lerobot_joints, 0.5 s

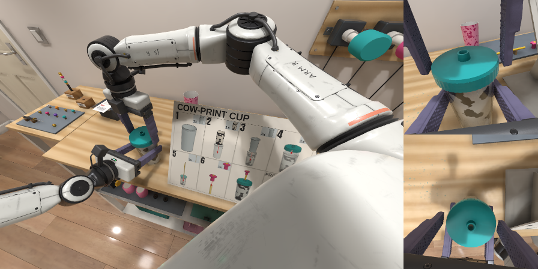R joints 103 15 -105 70 -74 84 -65, 545 -78 987, 0 0 -100, -88 -47 0, 103. L joints 91 22 -127 96 135 20 139, 549 -86 919, 48 -79 -37, -85 -52 0, 78. Torso joints 380. Base. Head -35 46. Camera 136 -46 1350, 57 -40 -72, -57 -82 0
{"right_j1.pos": 103.4, "right_j2.pos": 15.2, "right_j3.pos": -104.5, "right_j4.pos": 70.2, "right_j5.pos": -74.2, "right_j6.pos": 84.3, "right_j7.pos": -65.4, "right_grip.pos": 81, "left_j1.pos": 90.5, "left_j2.pos": 22.5, "left_j3.pos": -126.8, "left_j4.pos": 96.3, "left_j5.pos": 135.1, "left_j6.pos": 20.3, "left_j7.pos": 139.0, "left_grip.pos": 61, "t1.pos": 380.0, "forward.pos": 0.0, "left.pos": 0.0, "turn_left.pos": 0.0, "pan.pos": -35.0, "tilt.pos": 45.7}

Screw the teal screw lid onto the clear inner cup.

{"right_j1.pos": 101.5, "right_j2.pos": 15.8, "right_j3.pos": -101.5, "right_j4.pos": 70.3, "right_j5.pos": -76.7, "right_j6.pos": 86.0, "right_j7.pos": -101.6, "right_grip.pos": 81, "left_j1.pos": 90.7, "left_j2.pos": 22.4, "left_j3.pos": -126.9, "left_j4.pos": 96.4, "left_j5.pos": 135.3, "left_j6.pos": 20.3, "left_j7.pos": 139.0, "left_grip.pos": 43, "t1.pos": 379.8, "forward.pos": 0.0, "left.pos": 0.0, "turn_left.pos": 0.0, "pan.pos": -35.0, "tilt.pos": 45.7}
